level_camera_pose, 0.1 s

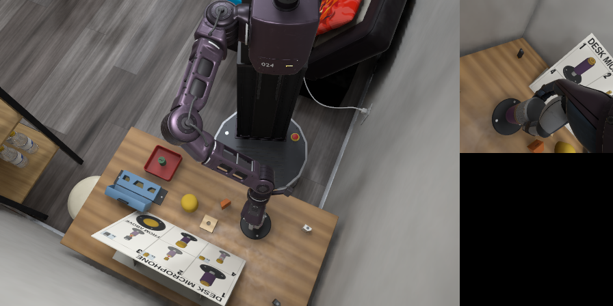R 69 1146 236, 8 98 21, -31 22 -92, 40, tips 13 14 104, 21 66 105, 5 66 105, -8 34 50, -18 33 46. Base. Camera 2092, -1 93 36, 100 2 0
R517787309508598521469522408040t500500500i500500500m500500500r500500500l500500500 B500500500

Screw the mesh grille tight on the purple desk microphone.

R517787309517597516428523434025t503532490i498483497m500483495r500500498l500501498
